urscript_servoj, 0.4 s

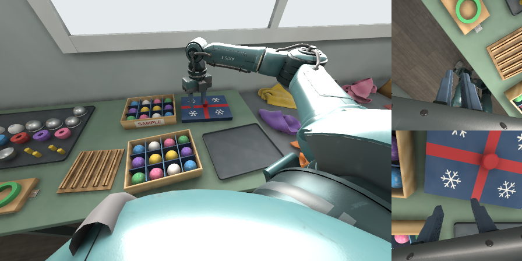R joints 91 49 -90 87 -89 92 -141, 515 -283 105, -1 0 -100, -1 -100 1, 48. L joints 125 78 -105 112 -76 105 -126, 370 379 225, 0 0 -100, 33 -94 0, 15. Torso joints 411. Base. Head -29 48. Camera 98 -39 457, 58 -33 -74, -49 -87 0
servoj([1.5860, 0.8525, -1.5683, 1.5119, -1.5575, 1.5992, -2.4676]) # right
rq_move(145) # right
servoj([2.1848, 1.3569, -1.8377, 1.9480, -1.3237, 1.8346, -2.1979]) # left
rq_move(221) # left
set_torso([0.411])
set_base([0.000, 0.000, 0.0000])
set_head([-0.5141, 0.8368])

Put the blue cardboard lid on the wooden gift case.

servoj([1.5943, 0.8265, -1.5913, 1.1874, -1.5604, 1.5858, -2.7204]) # right
servoj([2.1880, 1.3550, -1.8353, 1.9445, -1.3205, 1.8401, -2.1984]) # left
set_torso([0.408])
set_base([0.000, 0.000, -0.0001])
set_head([-0.5123, 0.8368])
